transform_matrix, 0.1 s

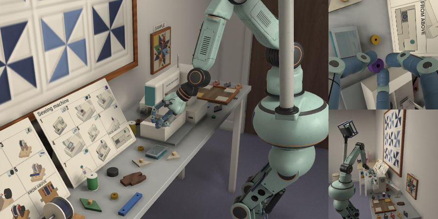R 374 397 134, 59 26 -76, 71 -62 34, 16, tips 0 -18 147, 11 6 144, -16 9 147. Base. Camera -307 1695 817, 41 -82 -39, -89 -45 0
matrix: 0.383 0.709 0.592 0.374 0.745 -0.617 0.256 0.397 0.547 0.343 -0.764 0.134; gripper: 0.016; thumb: 0.000 -0.018 0.147; index: 0.011 0.006 0.144; middle: -0.016 0.009 0.147
base: 0.000 0.000 0.000

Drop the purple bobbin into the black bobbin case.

matrix: 0.462 0.613 0.641 0.374 0.684 -0.706 0.182 0.341 0.564 0.354 -0.746 0.129; gripper: 0.002; thumb: 0.000 -0.015 0.145; index: 0.010 0.006 0.144; middle: -0.013 0.005 0.145
